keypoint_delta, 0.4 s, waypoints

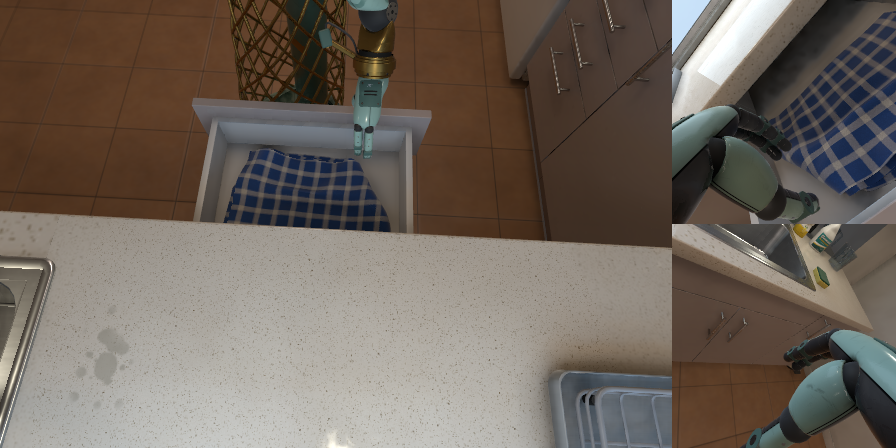R -457 414 561, 0 100 0, -74 0 -67, 81, tips 13 -10 103, 18 89 104, 3 90 105. L 52 589 376, 0 100 1, 1 -1 100, 45, tips 13 -11 105, 17 -69 105, 3 -69 105. Camera 1457, 1 94 34, 100 -1 0

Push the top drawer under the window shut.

R500500499 L511479512503501494498500503t500500500i500500500m500501500
